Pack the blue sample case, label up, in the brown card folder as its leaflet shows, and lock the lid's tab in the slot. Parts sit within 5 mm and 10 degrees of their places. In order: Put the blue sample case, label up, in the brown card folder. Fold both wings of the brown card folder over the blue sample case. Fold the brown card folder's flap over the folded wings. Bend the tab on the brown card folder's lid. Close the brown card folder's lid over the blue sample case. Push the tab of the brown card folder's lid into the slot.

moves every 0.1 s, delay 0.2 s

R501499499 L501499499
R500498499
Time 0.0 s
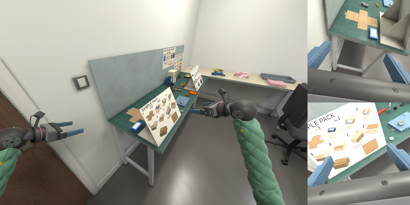C533 R568592379452546575584499554110e636669279 L397608355548546575585493449110e355663219

R499498499
R497497500500499500500 L500498499
R495496501501498500500
R493494501501498500500e502496509
R490493501501498500500e503494511
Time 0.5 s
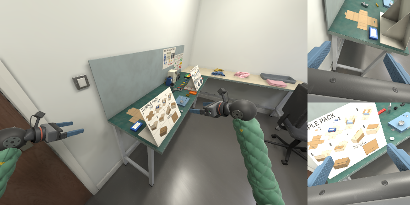C533 R567591379452546575584499554110e636669280 L397609355548546575585493448110e355663219

R488492502501497500500e503492514
R486491503501496500500e503491516
R485490503501496500500e504490518
R483489503501495500500e504489519
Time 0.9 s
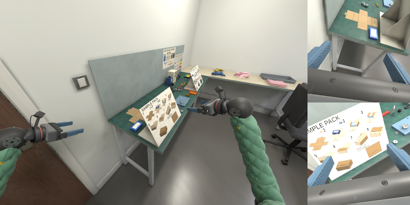C533 R562589380449545574582498557110e637667284 L397608355548546575585493448110e355663219

R481488502501495500500e504487521
R480488502501495499500e505485522
R479488502501494499500e506484523
R478487502501494499500e506482524
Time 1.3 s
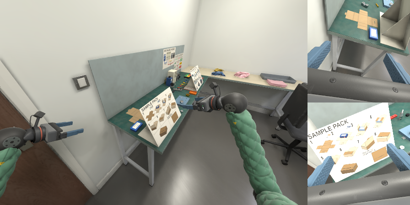C533 R555585382445544571578497563110e639662292 L397608355548546575585493448110e355663218

R477487501500494499500e506480525
R476487501500494499500e507478525
R477488501500494499500e507477524
R478489500500494498500e508476523
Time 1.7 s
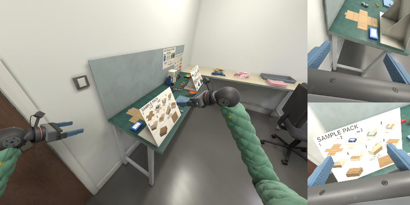C533 R545580383440545566572495569110e642654302 L397609355548546575585493449110e355663218

R478490499500494498500e508474523
R479491500500494497500e509473523
R480492500500494497500e509471522
R482492500499495497500e509469520
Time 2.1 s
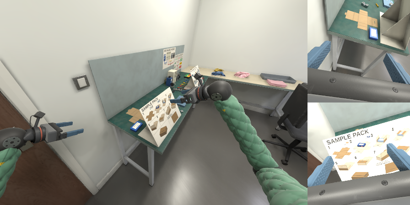C533 R536577384436546561567493574110e646643312 L397609355548546575585493449110e355663218

R484493499499496497500e509469518
R485495499499496497500e510467517
R488497500498497496500e511467515
R490497501498498496500e510466514
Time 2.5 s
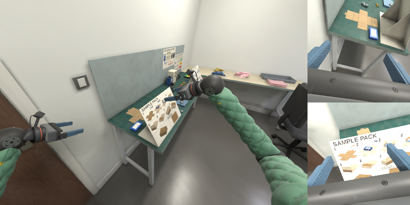C533 R526573384434551556560491579110e650629321 L397609355548546575585493449110e355663218

R492497502498498497500e510467511
R495499502497498497500e510468509
R497499502497499496500e511466508
R500501503497500496500e511467505
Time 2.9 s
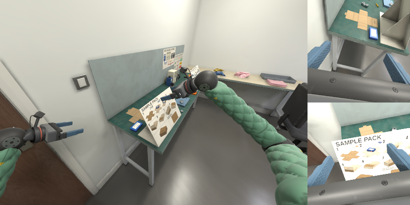C533 R521573385435556552557490582110e655614327 L397609355548546575585493449110e355663218

R502501504497501497500e511469503
R504501504497501497500e510470502
R506501505497502497500e509470501
R507501505497502498500e510472498
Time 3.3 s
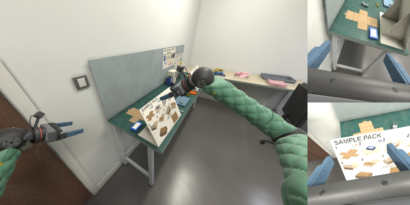C533 R521574387438562549556491582110e661599329 L397609355548546575585493448110e355663218

R509501505497503498500e510473497
R511501505497503498500e509475496
R512501506497503498500e509477495
R514501506497504498500e508478495
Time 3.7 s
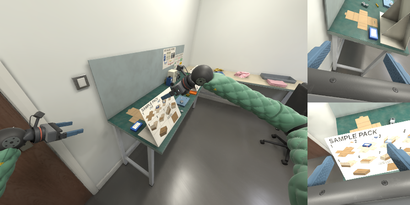C533 R523575390443566548559492581110e666586328 L397608355548546575585493448110e355663218

R514501506497504498500e509479494
R514501506497504499500e507482494
R514500505497504499500e508483493
R514501504498504499500e507486493
